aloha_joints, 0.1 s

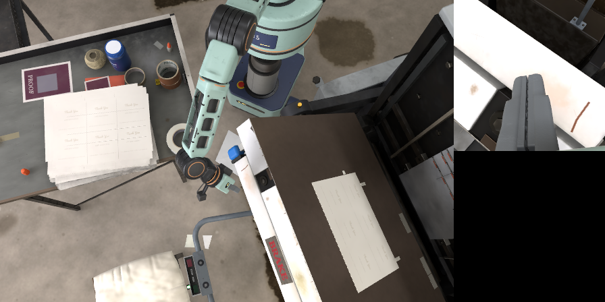R joints -2 71 2 59 46 62 -11, 725 187 176, -6 66 -75, -25 -74 -63, 0. Torso joints 244. Camera 936 246 1381, -25 -12 -96, -43 90 0
[-0.032, 1.234, 0.038, 1.027, 0.799, 1.084, -0.190, 0.00, 0.244]

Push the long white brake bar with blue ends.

[-0.048, 1.225, 0.058, 1.109, 0.816, 1.010, -0.233, 0.00, 0.244]
